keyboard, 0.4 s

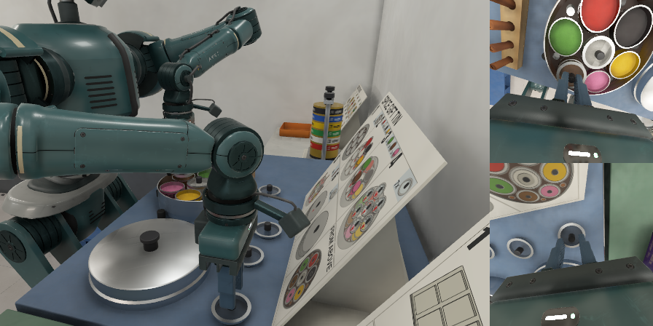R -17 327 355, -1 100 0, -25 0 -97, 27. L -152 289 733, 0 100 0, -9 0 -100, 13. Base. Camera 365, 0 36 93, 100 0 0

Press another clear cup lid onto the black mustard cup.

R> f13 x27 L> f15 x12
